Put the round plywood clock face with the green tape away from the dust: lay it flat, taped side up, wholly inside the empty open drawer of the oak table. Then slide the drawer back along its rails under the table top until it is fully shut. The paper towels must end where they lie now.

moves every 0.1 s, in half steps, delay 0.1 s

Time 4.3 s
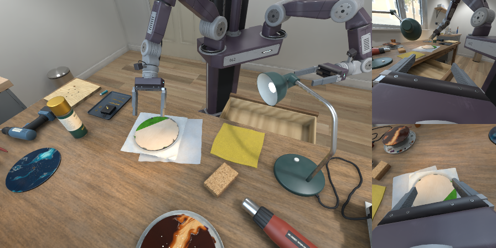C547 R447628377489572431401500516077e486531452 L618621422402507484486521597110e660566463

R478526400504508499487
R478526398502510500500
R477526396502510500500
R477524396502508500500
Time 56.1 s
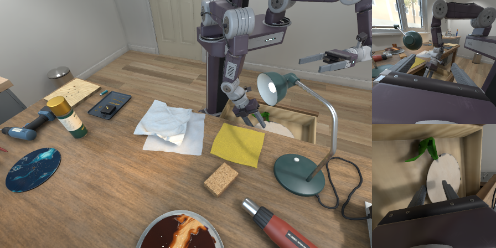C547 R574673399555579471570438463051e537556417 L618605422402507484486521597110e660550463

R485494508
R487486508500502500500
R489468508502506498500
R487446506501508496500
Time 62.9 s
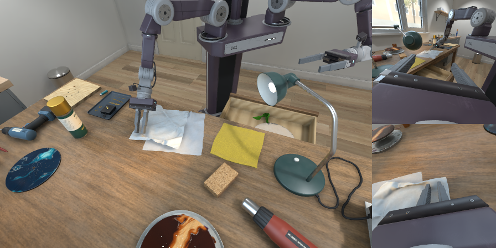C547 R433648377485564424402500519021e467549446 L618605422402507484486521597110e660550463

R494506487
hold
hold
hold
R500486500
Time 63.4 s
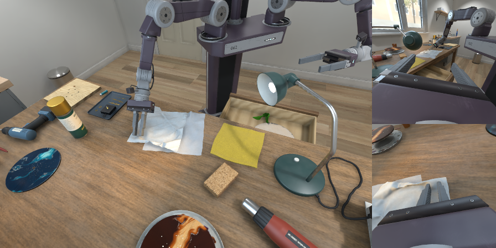C547 R432648374486564424402500518021e467550445 L618605422402507484486521597110e660550463

R504466501
R518456501
R538460500500500500540
R564472494500502500540
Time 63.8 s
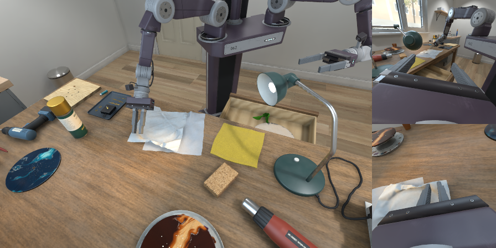C547 R434642374486564425402500518020e470542445 L618605422402507484486521597110e660550463

R583484489500504500540
R591496485500504500540
R587502488500504500533
R571510491
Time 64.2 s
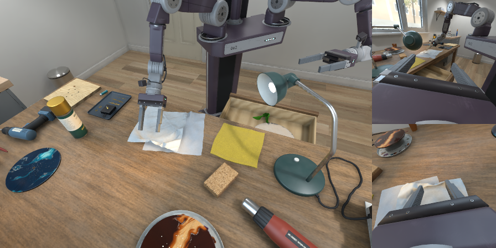C547 R449640372484564425402500521066e477537440 L618605422402507484486521597110e660550463

R552518494500502498500
R530528495
R514532500
R504530501
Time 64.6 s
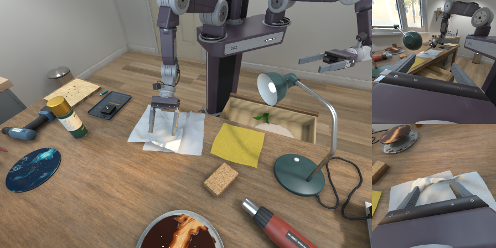C547 R460644370483565426403500523090e483538434 L618605422402507484486521597110e660550463

R500524500
R499514496
R499506492500498500500
R497506480
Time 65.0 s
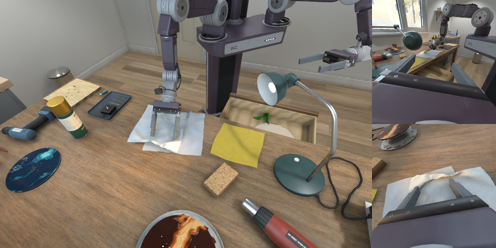C547 R461648369483564425403500523090e482543433 L618605422402507484486521597110e660550463

R494506473502496500500
R493506469502496500500
R491506469500496500500
R491506471500496500500
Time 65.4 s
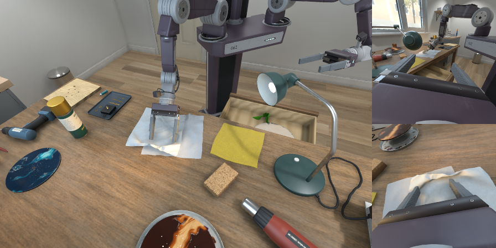C547 R460648364484564425402500520090e482545432 L618605422402507484486521597110e660550463

R494504475502496500500 L496502503500498500460
R495498485 L486514512504494497460
R497488492 L472530525507486495460
R498468502 L457548537511478494460
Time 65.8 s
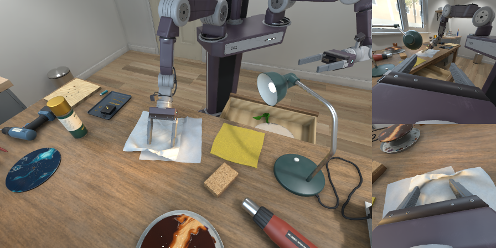C547 R458648359486564425402500518090e483546431 L617606423402508482484520597086e660549463

R498450511 L449560551513472492460
R493446517500498500500 L444568558515470492460
R482448525 L443572560517470489460
R462450543498496500500 L440572558517468489500
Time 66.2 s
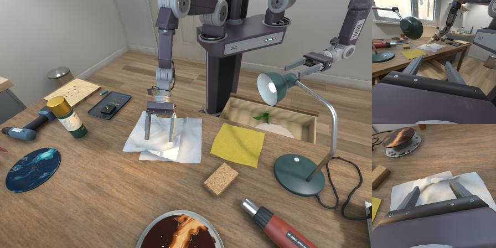C547 R457640360487564425401500517090e483539434 L607618432408514464466513593070e661546466

R446450557498492500500 L440572558518468489500
R434456569498490500500 L441572560519470491460
R429462574498490500500 L445574559517470491470
R427464574498490498500 L449582551517472489500
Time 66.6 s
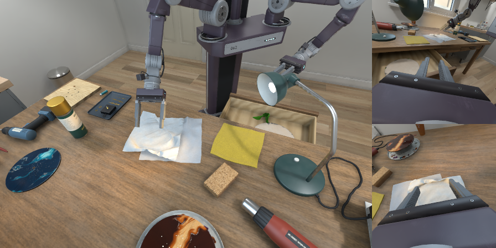C547 R447630371490564423401500513090e477531444 L594634444420525446445505583030e664557466

R427464574498490498500 L456592540518476487500
R427466573498490500500 L469604521520482485500
R427468573498490500500 L483610505518486483500
R430468572500492500500 L491608493516490485500
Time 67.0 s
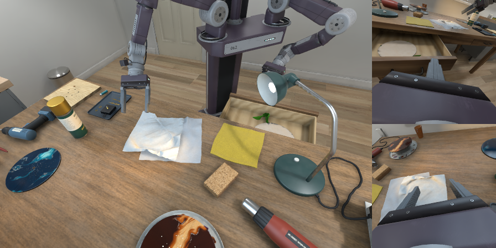C547 R430622389496562422400500505090e467530461 L584656452435540436430500571000e653585459

R438470567500492500500 L496602490514492486500
R452476552498494500500 L500580490510494488500
R467484536498496500500 L501554492509496492500
R484490517 L501526496505496495500
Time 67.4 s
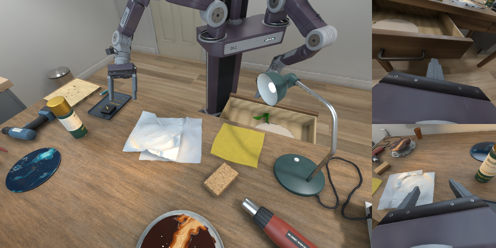C547 R418617400500562421400500500090e463532468 L583674450441550437427500568000e640592455

hold
R502498500
hold
L502500500
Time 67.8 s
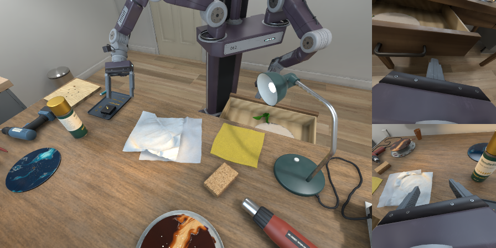C547 R416616403501561421400500499090e462533470 L583677450443553437426500567000e636593454

hold
hold
R502498498
hold
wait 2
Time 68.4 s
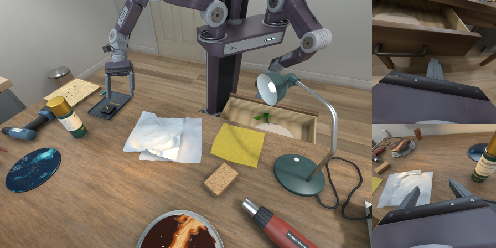C547 R416616402501561421400500499090e462533469 L583677449443553437426500567000e636593454

L496500488
L488500476
L483498468
L483498468
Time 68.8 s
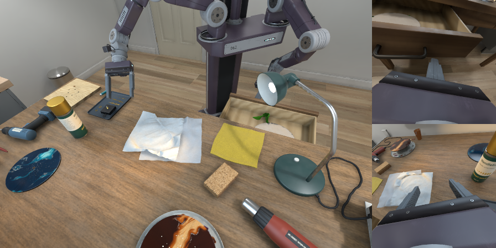C547 R416616402501561421400500499090e462533469 L582678447443553437426500567000e631592452

L485498468
L484498466
L481498456498500502500
L475500445496500503500
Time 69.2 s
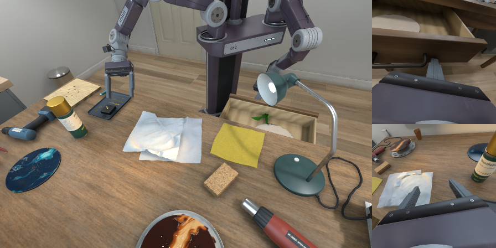C547 R416616402501561421400500499090e462533469 L577677439443553437426500567000e618587448

L467500432496500503500
L463500423496500503500
L461498419495500505500
L458498418495498505500
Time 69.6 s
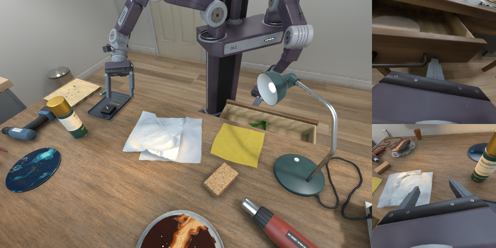C547 R416616402501561421400500499090e462533469 L571678427442551436426500567000e609584447

L459498420
L461498419496498503500
R502498500 L461498419494500503500
L461498419494500503500
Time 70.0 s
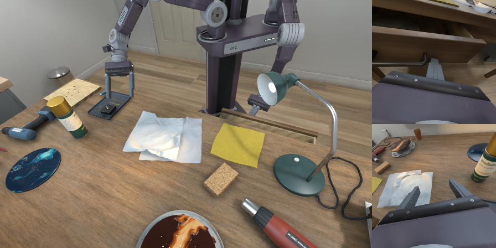C547 R416616402501561421400500499090e462533469 L562678409442548435425500567000e601582447

L461498419497498505500
L461498421497498505500
L464500429494498503500
L470500440
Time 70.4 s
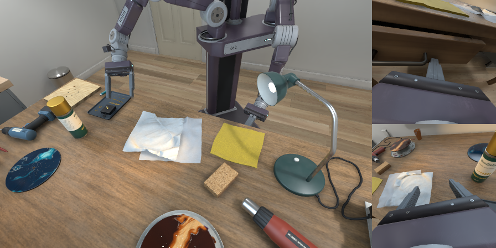C547 R416616402501561421400500499090e462533469 L553678392441545433425499566000e597585449

L479500457
L487500472498500502500
L491500481
L493500483
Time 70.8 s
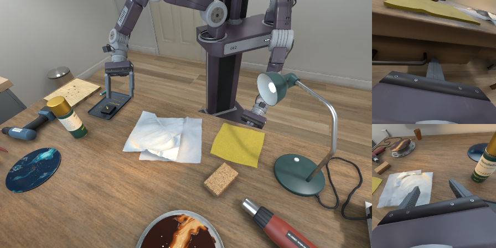C547 R416616402501561421400500499090e462533469 L548678382440543432425500566000e595589451

L493500483
L493498483
L491498481
L491498481
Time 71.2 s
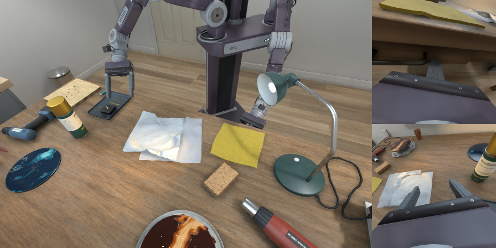C547 R416616402501561421400500499090e462533469 L546678378440542432425500566000e595592452

L491500481
L493500483
L494500485
hold
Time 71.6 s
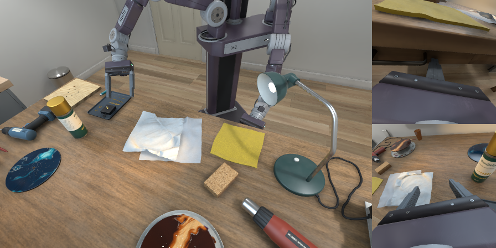C547 R416615403501561421400500499090e462533469 L545678376440542432425500566000e595595453

hold
hold
hold
L503498504
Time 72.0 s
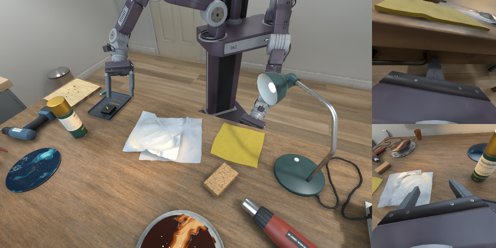C547 R416616403501561421400500499090e462533469 L545678376440542432425500566000e595595453

L514498524
L529494554
L541486577500500500540
L546476588500500500540
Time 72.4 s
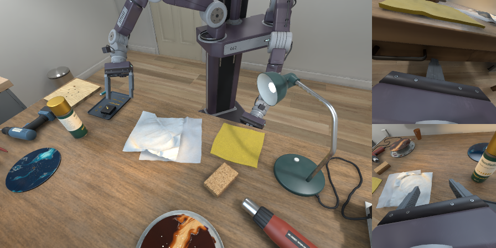C547 R415616401501561421400500499090e462533469 L547677381440542432425500566000e595589451

L546470586500500500540
L541466580500502500532
L536468571
L529474556498500502500
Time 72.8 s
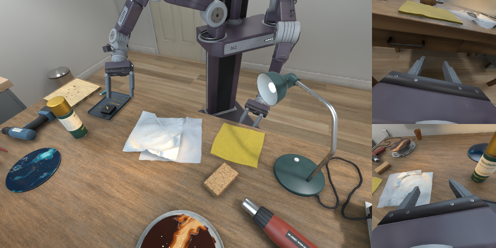C547 R416616402501561421400500499090e462533469 L557671400441543432425500566060e599577446

L520482539498500502500
L511490520
L505496507
hold
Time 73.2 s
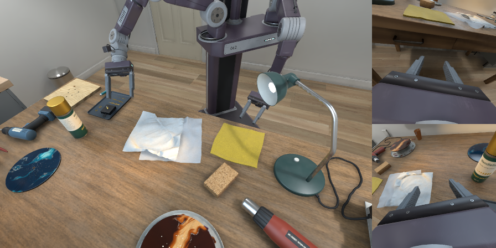C547 R416616402501561421400500499090e462533469 L561668407441542432425500566060e600576446

hold
hold
hold
L502498502
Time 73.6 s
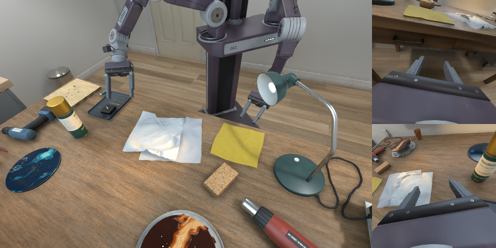C547 R416616402501561421400500499090e462533469 L561668407440542432425500566060e600576446

hold
L502498502
hold
hold
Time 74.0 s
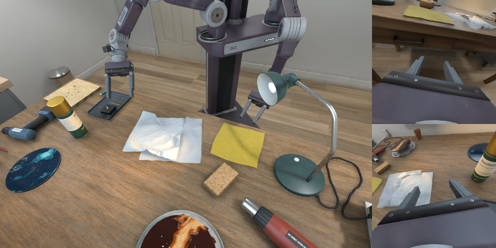C547 R416616402501561421400500499090e462533469 L561668407440542432425500566060e601576446

done
